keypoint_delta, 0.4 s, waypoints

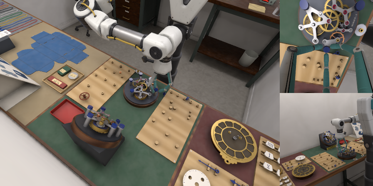R 132 609 496, 0 100 0, 76 0 65, 25, tips 0 -19 199, 16 10 199, -17 9 200. Camera 1547, 6 79 61, 100 -8 0

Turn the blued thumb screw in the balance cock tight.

R500498500542499490460499512t500500500i500500500m500499500
